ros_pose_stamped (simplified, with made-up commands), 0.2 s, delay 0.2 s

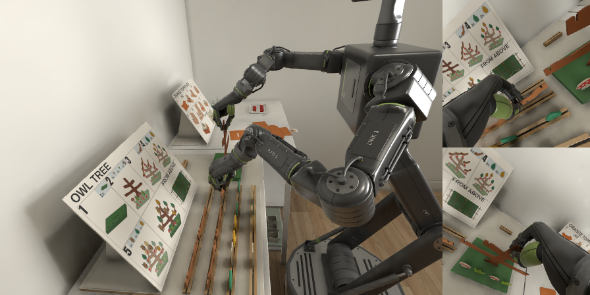R 525 -9 196, 8 2 -100, 100 5 8, 0, tips 14 39 124, 22 51 126, 5 52 125, -10 43 56, -22 42 51. L 497 207 71, 5 -6 -100, -100 -6 -5, 0, tips 15 -40 124, 24 -53 125, 6 -52 125, -10 -42 56, -22 -42 51. Base. Camera 339 877 554, 20 -87 -44, -98 -19 -7
right_pose: {position: {x: 0.5254, y: -0.0094, z: 0.1959}, orientation: {x: 0.690, y: 0.722, z: 0.034, w: 0.024}}
right_gripper: {position: 0.0000}
right_thumb: {thumb_x: 0.0140, thumb_y: 0.0392, thumb_z: 0.1235}
right_index: {index_x: 0.0221, index_y: 0.0514, index_z: 0.1255}
right_middle: {middle_x: 0.0052, middle_y: 0.0520, middle_z: 0.1246}
right_ring: {ring_x: -0.0098, ring_y: 0.0428, ring_z: 0.0562}
right_little: {little_x: -0.0217, little_y: 0.0417, little_z: 0.0507}
left_pose: {position: {x: 0.4973, y: 0.2072, z: 0.0710}, orientation: {x: 0.727, y: -0.685, z: 0.041, w: 0.004}}
left_gripper: {position: 0.0000}
left_thumb: {thumb_x: 0.0149, thumb_y: -0.0396, thumb_z: 0.1235}
left_index: {index_x: 0.0238, index_y: -0.0525, index_z: 0.1248}
left_middle: {middle_x: 0.0060, middle_y: -0.0522, middle_z: 0.1250}
left_ring: {ring_x: -0.0099, ring_y: -0.0420, ring_z: 0.0561}
left_little: {little_x: -0.0218, little_y: -0.0420, little_z: 0.0510}
base: {forward: 0.0000, left: 0.0000, turn_left: 0.000}

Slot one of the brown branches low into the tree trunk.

right_pose: {position: {x: 0.5249, y: -0.0098, z: 0.1922}, orientation: {x: 0.690, y: 0.722, z: 0.032, w: 0.023}}
right_thumb: {thumb_x: 0.0168, thumb_y: 0.0597, thumb_z: 0.1150}
right_index: {index_x: 0.0199, index_y: 0.0383, index_z: 0.1195}
right_middle: {middle_x: 0.0050, middle_y: 0.0434, middle_z: 0.1200}
right_ring: {ring_x: -0.0099, ring_y: 0.0426, ring_z: 0.0560}
right_little: {little_x: -0.0214, little_y: 0.0417, little_z: 0.0507}
left_pose: {position: {x: 0.5019, y: 0.1956, z: 0.1000}, orientation: {x: 0.662, y: -0.748, z: 0.042, w: 0.006}}
left_thumb: {thumb_x: 0.0169, thumb_y: -0.0571, thumb_z: 0.1164}
left_index: {index_x: 0.0219, index_y: -0.0448, index_z: 0.1217}
left_middle: {middle_x: 0.0053, middle_y: -0.0434, middle_z: 0.1202}
left_ring: {ring_x: -0.0100, ring_y: -0.0415, ring_z: 0.0566}
left_little: {little_x: -0.0215, little_y: -0.0420, little_z: 0.0510}
base: {forward: -0.0001, left: 0.0000, turn_left: 0.000}
